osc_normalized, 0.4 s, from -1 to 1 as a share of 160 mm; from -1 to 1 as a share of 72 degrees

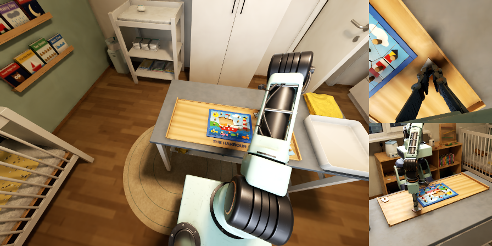R 614 -229 37, 0 0 -100, 91 -41 0, 10. Base. Camera -11 149 726, 54 11 -83, 20 -98 0

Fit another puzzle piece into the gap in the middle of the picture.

[-0.029, 0.062, 0.196, 0.000, -0.002, 0.088, 1.00, 0.000, 0.000, 0.000]
